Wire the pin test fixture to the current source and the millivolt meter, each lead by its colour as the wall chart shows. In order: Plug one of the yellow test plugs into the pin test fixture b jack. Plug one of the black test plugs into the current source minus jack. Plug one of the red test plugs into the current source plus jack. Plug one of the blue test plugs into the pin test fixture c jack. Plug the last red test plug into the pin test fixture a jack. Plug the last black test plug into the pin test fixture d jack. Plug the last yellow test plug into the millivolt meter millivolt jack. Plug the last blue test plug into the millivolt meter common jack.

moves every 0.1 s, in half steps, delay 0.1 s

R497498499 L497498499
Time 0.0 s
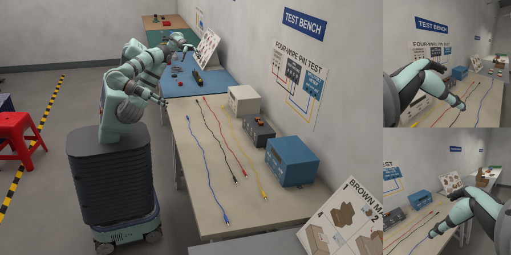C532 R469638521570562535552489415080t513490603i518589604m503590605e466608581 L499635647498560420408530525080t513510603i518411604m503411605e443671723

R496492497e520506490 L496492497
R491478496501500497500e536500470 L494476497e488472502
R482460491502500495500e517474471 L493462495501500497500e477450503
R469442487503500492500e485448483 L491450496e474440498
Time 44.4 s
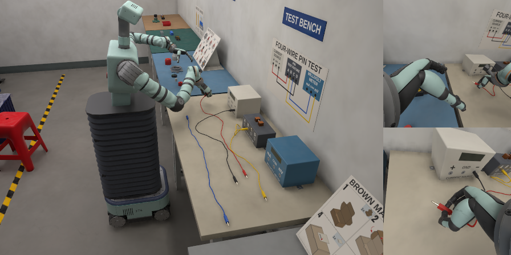C532 R525711682503590544577526442002t514527590i516547591m506537553e478689610 L490667732526561426406500466080t513510603i518411604m503410605e389641788

R509504470502534508500
R511506469504534507500
R512506471505534509500
R518506473505536509500e478510532
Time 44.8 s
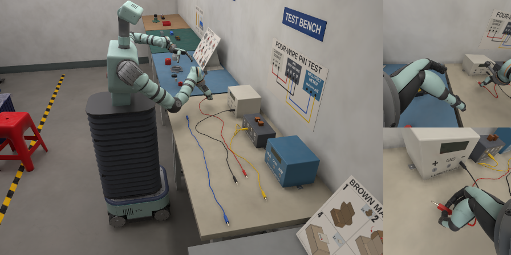C532 R528712675508588546557533425002t514527590i516547592m506537553e475691613 L490667732526561426406500466080t513510603i518411604m503410605e389641788

R518506475505536509500e469510545
R521508476504534507500t501508496i501493496e473502548
R526510480504534507500t502509496i502492496e485492541
R530512484504528507500t502511495i502491495e502482530
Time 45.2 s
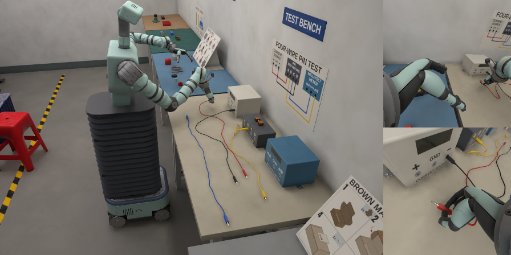C532 R533714670514588546533540414002t514527590i516546591m506537553e469693621 L490667732526561426406500466080t513510603i518411604m503410605e389641788

R535510489502520504500t502512494i502490494e516478519
R535506493500512500500t502513493i501488493e528474501
R529502496t502513493e533476490
R517498498e523484493
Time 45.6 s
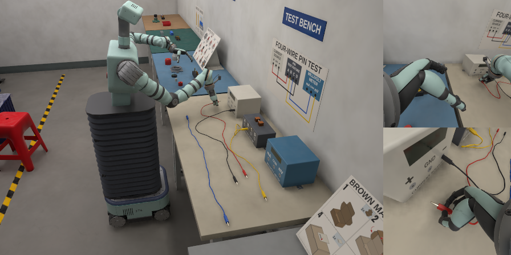C532 R541718668518588545517542411001t514528590i517546591m506537553e472689625 L490667732526561426406500466080t513510603i518411604m503410605e389641788

R505498497500500500500t502512494i502490494e510492497
Rt502507497i501494497m500501500
Rt502506498i501495498
R499496498t502506497
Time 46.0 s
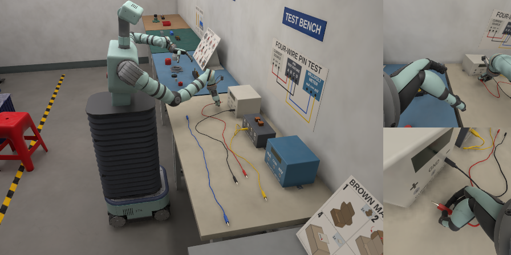C532 R543718668518588545516542411001t514528590i516546591m506537553e474687624 L490667732526561426406500466080t513510603i518411604m503410605e388641788

R499496498
hold
hold
R514496502500502500500
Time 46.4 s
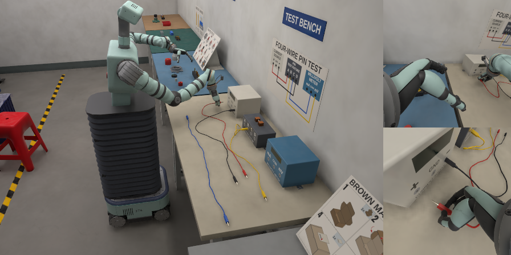C532 R543718668518588545516542411002t515527591i516546592m506538553e474687624 L490667732526561426406500466080t513510603i518411604m503410605e389641788

R532496506501504502500e538460499
R537496506i501494497e543452496
R533496503500502500500t501509496i501492496e532456501
R526494502t501510495i502491495
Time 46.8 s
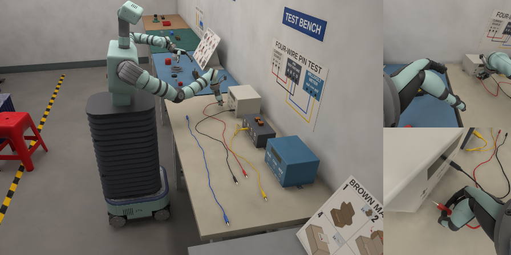C532 R549718669518588544514542410002t515527590i516546592m506538553e480680624 L490667732526561426406500466080t513510603i518411604m503410605e389641788

R516494501t501511494i502490494
R506496499t501510495i501491495
Rt501508496i498492495
Rt501507497i499494496
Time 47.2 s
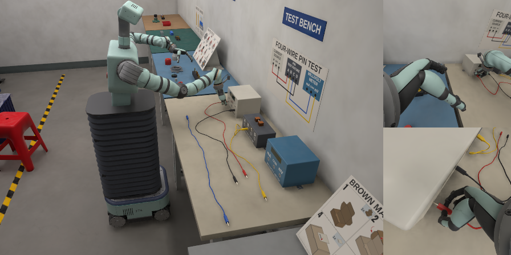C532 R553718670519588544514542410002t515528590i518546592m506538553e484675625 L490667732526561426406500466080t513510603i518411604m503410605e388641788

Rt501506498i500495497
hold
R501496497t501509496i501493496
R509496500t502512494i502490494
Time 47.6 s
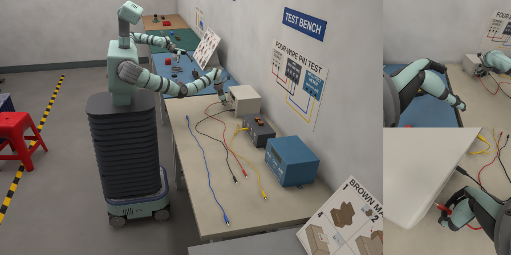C532 R553718670519588544514542410002t515527591i516546592m506538553e484675625 L490667732526561426406500466080t513510603i518411604m503410605e388641788

R517496502i502489494
R521494505t503515492i503487492
R520494503t503517491i503485490
R517494502t504518490i504483488
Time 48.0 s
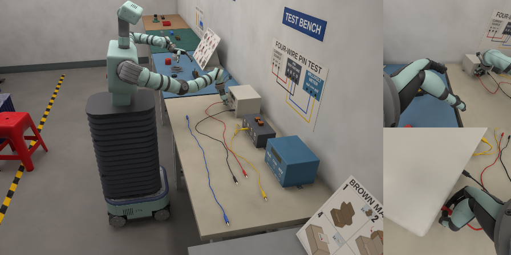C532 R556718671518588544514542410001t514528590i516546591m506538553e486669627 L489667732527561426406500466080t513510603i518411604m503410605e389641788

R514494502t506520488i505481485
R511494503t506521486i505479483
R510492502t506521487
hold
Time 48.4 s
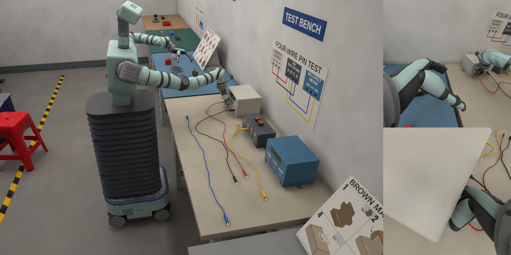C532 R558718671519588544514542410000t512530589i516547592m506538553e487664630 L489667732527561426406500466080t513510603i518411604m503410605e389641788

hold
hold
hold
R499496498t507519488i505480484
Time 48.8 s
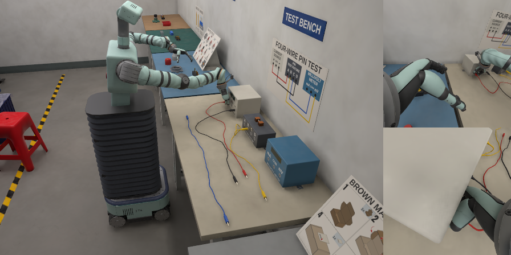C532 R559718671519588544514542410000t510530589i515547592m506538553e487663630 L489667732527561426406500466080t513510603i518411604m503410605e389641788

R493498495t506515492i504483488m500500499
R492498493t505511494i503486491
R492498493t503507497i502491494
Rt503504498i502493496
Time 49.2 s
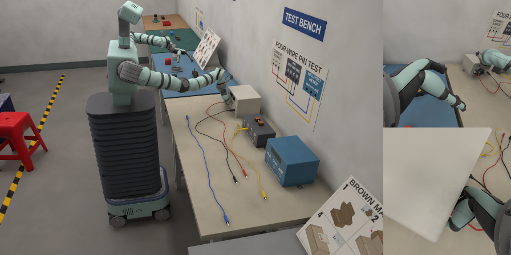C532 R558718671519588544514542410001t512529589i516546592m506538552e487667628 L490667732526561426406500466080t513510603i518411604m503410605e389641788

Rt502504499i501495497
Rt501503499i500496498m500500501
Rt501503499i499497498
Rt501502500i500498499
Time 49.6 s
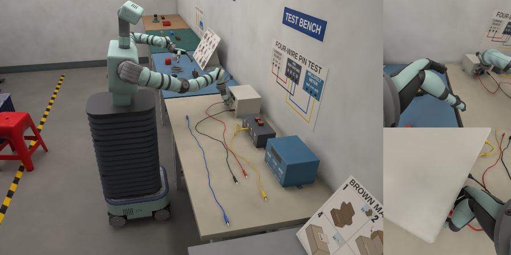C532 R558718671519588544514542410002t513527590i516546592m506538552e486668628 L490667732526561426406500466080t513510603i518411604m503410605e388641788

R494498497t500501500i500499500
R493496495t500500499i501500500m500500499
R489484488502496499500t500499500i501501500
R483474480501490497500t499498499i501502499
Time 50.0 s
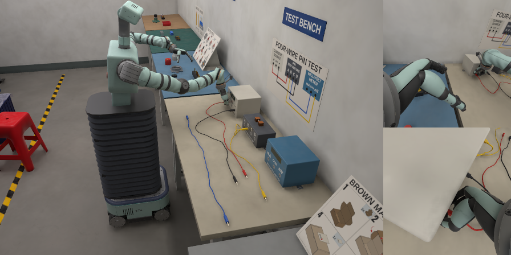C532 R557717670518588544514542410004t514526590i516547592m506538552e486669627 L490667732526561426406500466080t513510603i518411604m503410605e388641788

R474470471497480495500t499497500i500503500
R463472467495472491500t500494500i499509500m500499504
R457478464495466491500t500492501i498511500m500499505e474560450
R451482462495464491500t500495501m500499508e472554447
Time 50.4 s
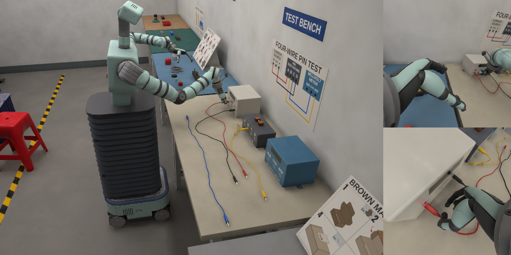C532 R551712664515588545531539414010t513522590i516553592m506537553e482681619 L490667732526561426406500466080t513510603i518411604m503410605e388641788

R448486461495466491500t500498501m500499506e469552449
R447490462495466491500i499502500m500500505e467546449
R444494461495464494500t501501500e468542447
R444494461495464494500m500500502
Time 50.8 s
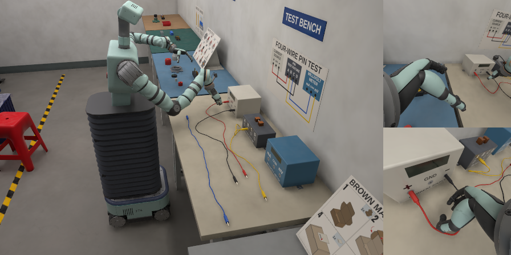C532 R539710656510589546556533424017t513518591i514560592m506537561e474693607 L490667732526561426406500466080t513510603i518411604m503410605e388641788

R442498462495464491500
R442500462495466491500
R443500464496466493500e471518432
R443502464496464493500e473510426
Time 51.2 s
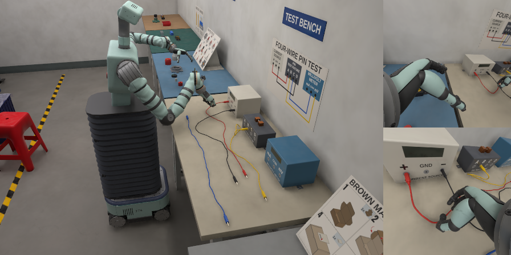C532 R526710648504590544576526440016t514519591i514560592m506536562e466701594 L490667732526561426406500466080t513510603i518411604m503410605e389641788

R443506464495464494500e470506425
R443506464494464492500e470502425
R444506466495464491500e469498424
R447508467496466493500e468492424
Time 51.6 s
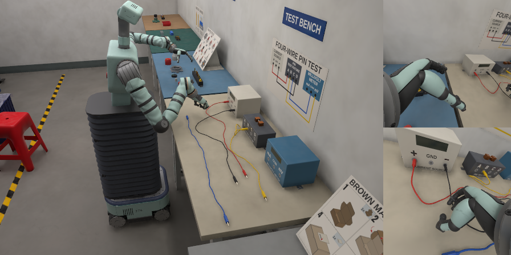C532 R514711641499592540591518462016t514519591i514560592m506536562e459702578 L490667732526561426406500466080t513510603i518411604m503410605e389641788

R449510468496466493500
R450512469496464493500
R454514472496466493500
R458514475495466491500
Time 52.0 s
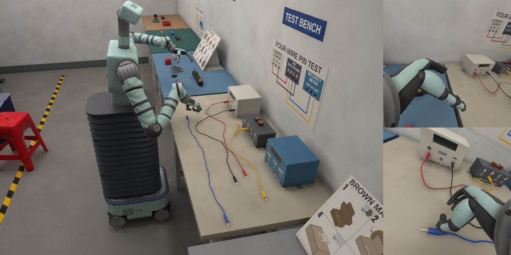C532 R503714634495593536599511487016t514519591i514560592m506536562e451700561 L490667732526561426406500466080t513510603i518411604m503410605e389641788

R461516477495466491500
R468518481496466493500
R479518486497472495500
R488516490497482495500
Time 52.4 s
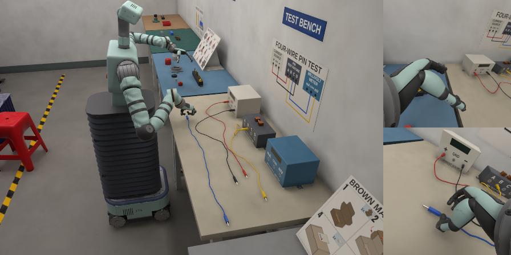C532 R495718630492595531599504512016t514519591i514560592m506536562e444695549 L490667732526561426406500466080t513510603i518411604m503410605e389641788

R494510497498490496500
hold
R497498499
hold
hold
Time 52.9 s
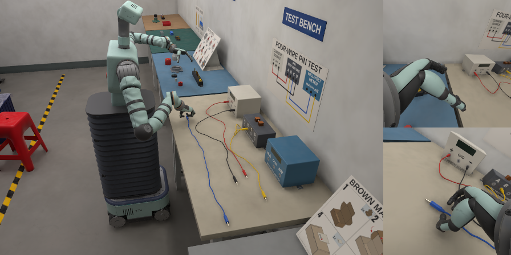C532 R494720629492595529598503519016t514519591i514560592m506536562e442693546 L490667732526561426406500466080t513510603i518411604m503410605e389641788

R501506511t500503500i500497500
R502514521503502501500t501505500i501495500
R502518521503504501500i501495500
R502518517500504500500t500503500i500495500
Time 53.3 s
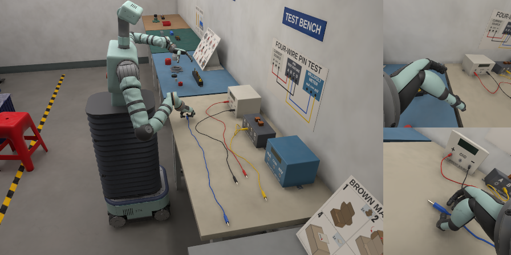C532 R494723632492595531598503517012t514522591i514556592m506536562e442695548 L490667732526562426406500466080t513510603i518411604m503410605e389641788

R501514511t500502500i500495500
R500508504502502499500i501495500
R497504499t500502500i501495500
Rt500503500i501495500
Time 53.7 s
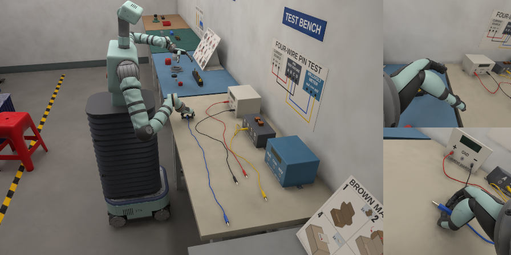C532 R495726634492595531599503516006t515525591i515551592m506536562e442698551 L490667732526561426406500466080t513510603i518411604m503410605e389641788

Rt500503500i500495500
Rt500499500i500499500
Rt500504497i500495497m500500499
R499500498t501509495i502491494m500500497
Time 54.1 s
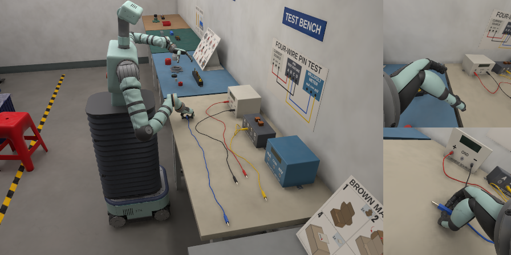C532 R495726634492595531599503516004t515525591i515548592m506536562e441698551 L490667732526561426406500466080t513510603i518411604m503410605e389641788

R499496498t502514493i503488492
R502478495t501510495i502491494m500500497
R506460490500504500500t501507498i501494498m500500497
R510456481502514504500t501505499i501496499
